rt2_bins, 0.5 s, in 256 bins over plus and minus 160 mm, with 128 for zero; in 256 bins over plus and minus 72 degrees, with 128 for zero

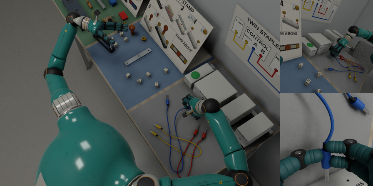R 518 -42 34, 6 50 -87, 14 85 50, 5, tips 0 -13 129, 12 7 130, -12 11 130. L 463 375 252, 45 -89 -7, -81 -44 39, 126, tips 0 75 145, 12 -74 147, -12 -74 147. Base. Camera 16 -400 1310, 26 40 -88, 76 -65 -7

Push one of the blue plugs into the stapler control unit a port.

0 140 123 130 128 129 129 255 128 128 128 128 128 128 128 128 128 128 128 128 128 128 128 0 128 128 128 128 128 128 128 128 128 128 128 128
